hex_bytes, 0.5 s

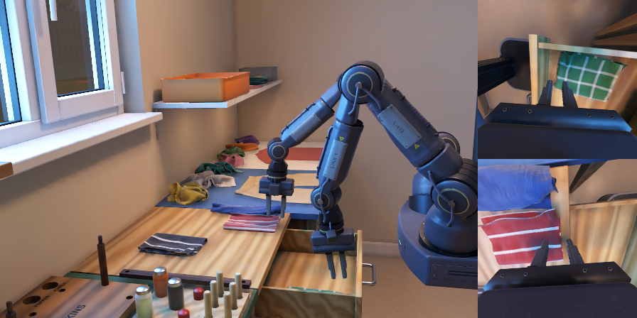R 104 547 1510, -5 100 1, 97 5 -25, 36. L 250 606 1177, 15 99 -4, -96 16 24, 19. Base. Camera 1353, -1 23 97, 100 4 0

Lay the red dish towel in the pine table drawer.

7EC7CF885800800800ACC7AD9C445D6E97FF801BF5800800800
